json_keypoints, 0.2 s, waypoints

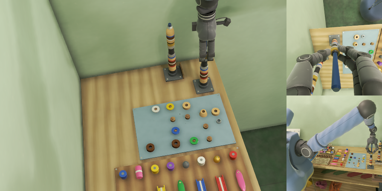R 514 -734 203, 0 0 -100, 5 100 0, 18, tips 0 -21 176, 15 19 177, -15 20 178. Base. Camera 696 202 1220, 5 -60 -80, -99 6 -11
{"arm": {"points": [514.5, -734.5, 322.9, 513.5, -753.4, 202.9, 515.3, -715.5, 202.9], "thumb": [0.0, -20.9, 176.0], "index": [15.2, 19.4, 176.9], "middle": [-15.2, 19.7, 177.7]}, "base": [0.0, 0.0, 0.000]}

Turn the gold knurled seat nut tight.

{"arm": {"points": [515.0, -731.9, 322.1, 508.9, -742.6, 202.2, 519.2, -722.0, 202.0], "thumb": [0.0, -3.9, 169.2], "index": [15.2, 9.2, 173.3], "middle": [-15.2, 7.5, 172.6]}}
